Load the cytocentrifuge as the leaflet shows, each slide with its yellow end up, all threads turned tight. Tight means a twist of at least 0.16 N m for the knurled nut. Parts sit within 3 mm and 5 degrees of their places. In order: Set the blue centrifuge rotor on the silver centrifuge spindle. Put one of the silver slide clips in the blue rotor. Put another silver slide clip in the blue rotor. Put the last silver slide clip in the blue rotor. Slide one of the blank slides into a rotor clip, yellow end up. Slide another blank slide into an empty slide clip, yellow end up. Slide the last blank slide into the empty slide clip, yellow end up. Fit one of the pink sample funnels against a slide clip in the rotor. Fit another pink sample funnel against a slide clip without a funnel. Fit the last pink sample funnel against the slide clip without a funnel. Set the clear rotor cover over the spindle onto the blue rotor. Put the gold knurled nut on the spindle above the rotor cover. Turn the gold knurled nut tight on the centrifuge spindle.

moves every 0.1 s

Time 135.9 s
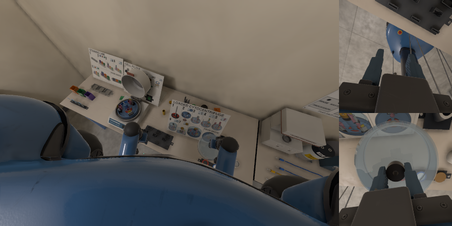C562 R571691291505598519598500478034e545646204 L455687297500600500599500484044e443643220

B501529499
B501534499
B500539499
B501543499
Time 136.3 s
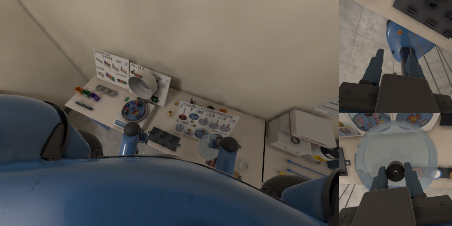C562 R571691291505598519598500478034e546646204 L455687297500600500599500484044e444643219

R499499500 B501547499
B501550498
B501553498
R499499500 B501555498
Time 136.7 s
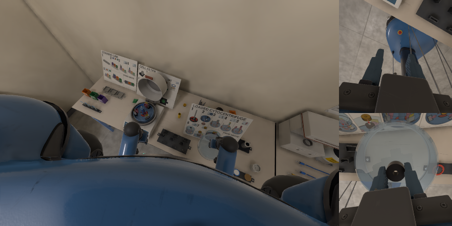C562 R571691291505598519598499478034e547646204 L456687297500600500599500484044e445643219

B501556499
B501555499
B501555498
B501555498
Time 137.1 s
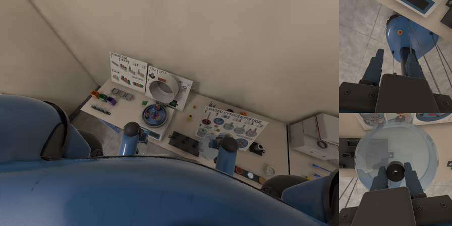C562 R572691291505598519598499478034e548646204 L456687297500600500599500484044e446643219

B501553498
B501550498
B501548499
B501545499
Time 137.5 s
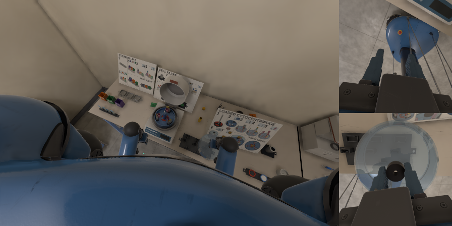C562 R572691291505598519598499478034e547646203 L456687297500600500599500484044e446643219

B501540499
B501535499
B501530499
B500525499
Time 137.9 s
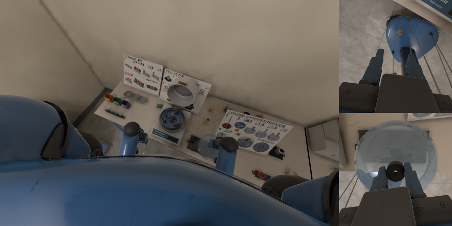C562 R572691291505598519598499478034e547646204 L456687297500600500599500484044e445643219

B500520499
B500514500
B500507500
hold
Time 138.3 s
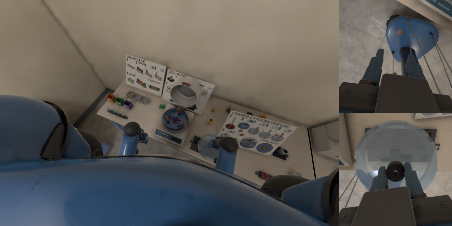C562 R572691291505598519598499478034e546646204 L456687297500600500599500484044e444643220

hold
R497497505500499500500
R489492512500497500500
R479487521500494500500
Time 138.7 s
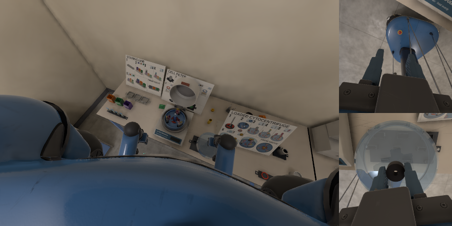C562 R568689295505598519598499481034e546647206 L455687297500600500599500484044e442643220

R472483529500492500500
R469481533500491501500
R469480533500491501500
R469480533500491501500
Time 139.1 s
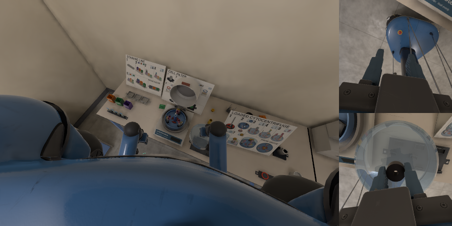C562 R555681309502598519600499495033e554651220 L456687297500600500599500484044e443643220

R469480533500490501500
R468480533500490501500
R468480533501491500500
R468480533503491500500
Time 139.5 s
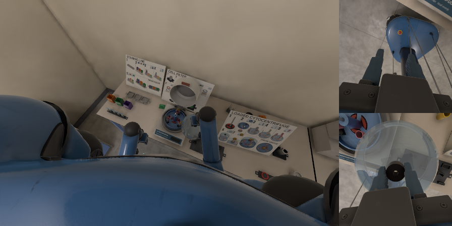C562 R541672324499598520600499509033e554652240 L456687297500600500599500484044e443643220

R468480534504491501500
R468482533504491502500
R467485532503491502500
R465490531500490500500
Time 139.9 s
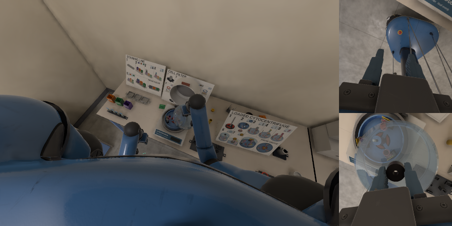C562 R526665339494597524597500523033e549650256 L456687297500600500599500484044e442643220

R464495528497491499500
R468500523496493499500
R476503517497494500500
R487504509
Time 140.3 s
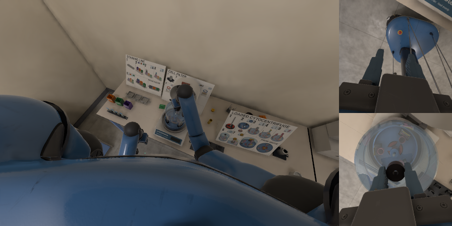C562 R514666348493598518594501533033e543645269 L456687297500600500599500484044e443643219

R497504502
R501503499501500500500
R501500499
hold
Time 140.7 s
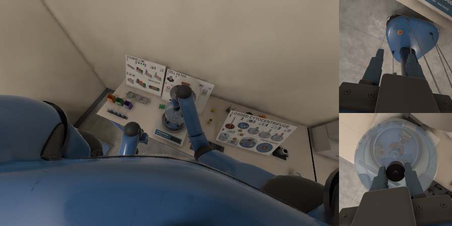C562 R513667349493598519594500534033e542645270 L456687297500600500599500484044e442643220

hold
R498502501
R498506502
R497511503
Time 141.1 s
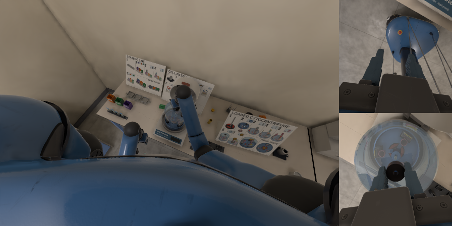C562 R513669349493598519594500533033e542645270 L456687297500600500599500484044e443643220

R496516504
R497521503
R499523501
R500521499
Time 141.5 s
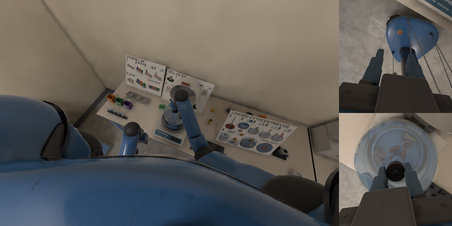C562 R512679350493598518594500534033e542645268 L456687297500600500599500484044e443643220

R500517499
R500512499
R501507500
hold
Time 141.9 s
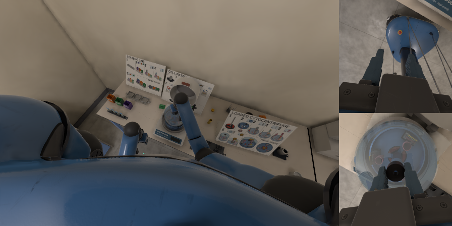C562 R512684350493598519594500533033e543646267 L456687297500600500599500484044e443643220

R500499500
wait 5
R500499499
hold
hold
hold
R500500500
R500502500
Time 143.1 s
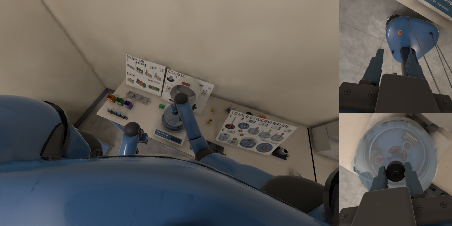C562 R512684350493598519594500534033e543646266 L456687297500600500599500484044e443643220

R500504500500500499500
R500505500
R500505500
R501505499
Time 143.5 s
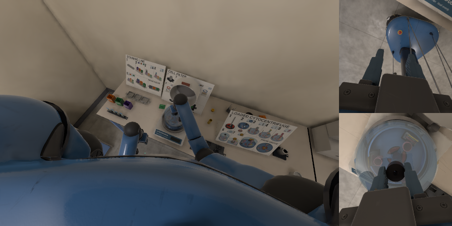C562 R512687350494598518594499534033e543646266 L456687297500600500599500484044e443643220

R501504499
R500504500
R500505500
R500505500
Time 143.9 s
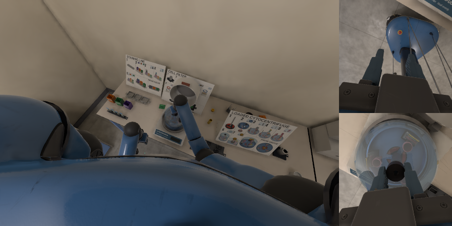C562 R512690350494598518594499534033e543646266 L456687297500600500599500484044e443643220

R500504500
R500504500
R500505499
R500505499
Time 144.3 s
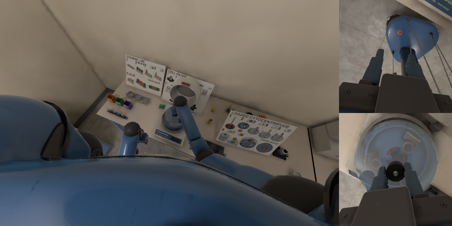C562 R512692350494598518594499534033e543646265 L456687297500600500599500484044e443643220

R500505499
R500504500
R500504500
hold
